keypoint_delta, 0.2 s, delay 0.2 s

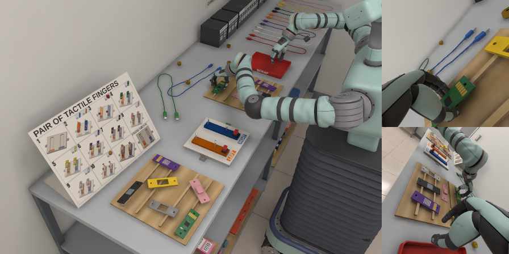R 423 896 1446, 0 100 0, -87 0 -49, 16, tips 13 19 105, 13 59 105, 6 37 62. L 150 973 1343, -2 100 1, 86 2 -51, 30, tips 13 -19 104, 18 -61 105, 3 -62 105. Base. Camera 1847, 1 68 74, 100 -1 0

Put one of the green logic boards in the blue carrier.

R500500500496500498504500502t500500500i500500500m500500500 L501494500486501507512501492t501487497i500510498m500506499 B500500500
